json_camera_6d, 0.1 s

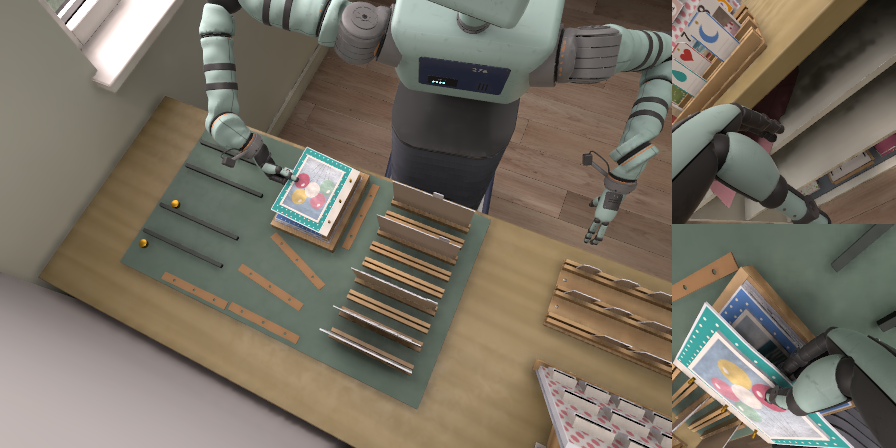R -100 -106 1112, 90 41 -16, 1 35 94, 1, tips 12 33 104, 17 46 105, 3 47 105. L 632 -5 1136, 10 37 92, 26 -91 33, 81, tips 13 10 103, 18 -89 104, 3 -90 105. Base. Camera 1832, -10 -37 -92
{"right": {"position": [-0.100, -0.106, 1.112], "rotation": [-0.441, 0.843, -0.309, 0.007, 0.347, 0.938], "gripper": 0.001, "thumb": [0.012, 0.033, 0.104], "index": [0.017, 0.046, 0.105], "middle": [0.003, 0.047, 0.105]}, "left": {"position": [0.632, -0.005, 1.136], "rotation": [-0.960, -0.208, 0.188, 0.261, -0.907, 0.331], "gripper": 0.081, "thumb": [0.013, 0.010, 0.103], "index": [0.018, -0.089, 0.104], "middle": [0.003, -0.090, 0.105]}, "base": [0.000, 0.000, 0.000]}

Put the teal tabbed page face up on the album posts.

{"right": {"position": [-0.101, -0.105, 1.112], "rotation": [-0.441, 0.843, -0.308, 0.007, 0.347, 0.938], "gripper": 0.001, "thumb": [0.013, 0.043, 0.101], "index": [0.017, 0.040, 0.102], "middle": [0.004, 0.044, 0.103]}, "left": {"position": [0.631, -0.005, 1.136], "rotation": [-0.960, -0.208, 0.188, 0.261, -0.907, 0.331], "gripper": 0.081, "thumb": [0.013, 0.010, 0.103], "index": [0.018, -0.089, 0.104], "middle": [0.003, -0.090, 0.105]}, "base": [0.000, 0.000, 0.000]}
